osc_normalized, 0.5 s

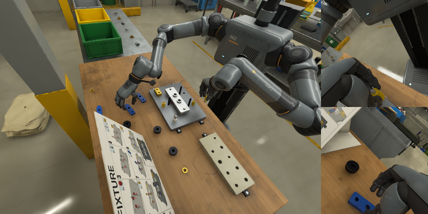R 713 -199 47, 0 0 -100, 100 -1 0, 37, tips 17 20 124, 26 74 125, 6 74 124, -15 74 121. L 394 45 124, 1 0 -100, 65 76 1, 9, tips 16 -33 123, 25 -60 125, 6 -58 124, -13 -53 121. Base. Camera 928 263 626, -45 -46 -76, -77 63 7

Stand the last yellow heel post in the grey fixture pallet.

[0.000, 0.000, 0.000, 0.000, 0.000, 0.000, 0.22, 0.000, 0.000, 0.000, 0.000, 0.000, 0.000, 0.000, 0.000, 0.000, 0.000, 0.000, 0.000, -0.058, -0.712, -0.106, 0.003, 0.005, -0.047, 1.00, 0.000, 0.000, 0.000, 0.000, 0.000, 0.000, 0.000, 0.000, 0.000, 0.000, 0.000, 0.000, 0.000, 0.000, 0.000]
